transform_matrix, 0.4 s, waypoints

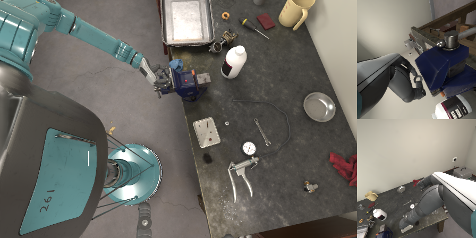R 387 -33 648, 14 78 -61, 95 -28 -14, 96, tips 15 -12 123, 21 106 124, 4 106 125. L 297 432 154, 90 27 -35, -28 96 0, 10, tips 18 -29 107, 18 -63 109, 6 -45 63. Camera 372 35 939, -3 26 -97, 99 10 0
right matrix: 0.274 0.951 0.141 0.387 0.558 -0.277 0.782 -0.033 0.783 -0.135 -0.607 0.648; gripper: 0.096; thumb: 0.015 -0.012 0.123; index: 0.021 0.106 0.124; middle: 0.004 0.106 0.125
left matrix: -0.336 -0.284 0.898 0.297 -0.099 0.959 0.266 0.432 -0.937 0.000 -0.350 0.154; gripper: 0.010; thumb: 0.018 -0.029 0.107; index: 0.018 -0.063 0.109; middle: 0.006 -0.045 0.063

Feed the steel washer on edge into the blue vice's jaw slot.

right matrix: 0.274 0.951 0.142 0.386 0.557 -0.277 0.783 -0.033 0.784 -0.135 -0.606 0.648
left matrix: -0.343 -0.286 0.895 0.297 -0.103 0.958 0.266 0.433 -0.934 -0.001 -0.358 0.147; gripper: 0.000; thumb: 0.018 -0.032 0.105; index: 0.019 -0.057 0.105
